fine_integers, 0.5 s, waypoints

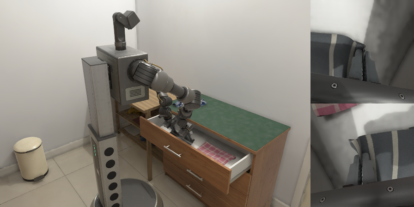R 529 -62 654, 42 6 -91, -90 -14 -42, 4. L 503 115 654, 42 7 -90, 89 14 43, 4. Base. Camera -477 -1313 1670, 45 79 -41, 87 -50 -2
52915,-6228,65373,-21128,18155,-4064,399,50325,11457,65426,18328,21352,4807,401,0,0,0

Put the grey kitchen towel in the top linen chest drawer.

55623,-5839,63323,-20079,17177,-5369,0,53020,11926,63306,17455,20375,6237,0,5,0,0
